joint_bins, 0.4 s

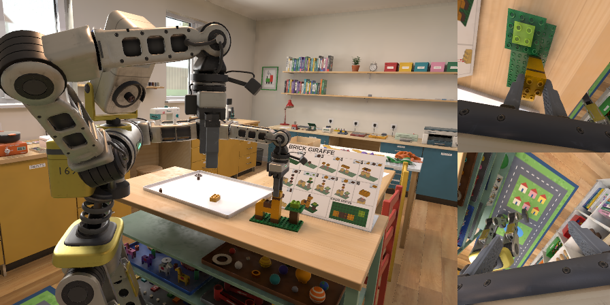R joints 18 134 5 107 139 -99 15, 278 -373 383, 0 0 -100, 0 -100 0, 110. L joints 95 4 -104 36 -76 87 -6, 604 93 129, 0 0 -100, -59 -81 0, 31. Torso joints 452. Base. Camera 207 -957 514, 19 96 -21, 98 -18 4

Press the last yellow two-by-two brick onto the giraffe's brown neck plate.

128 128 128 128 128 128 128 255 128 128 128 128 128 128 128 0 128 128 128 128
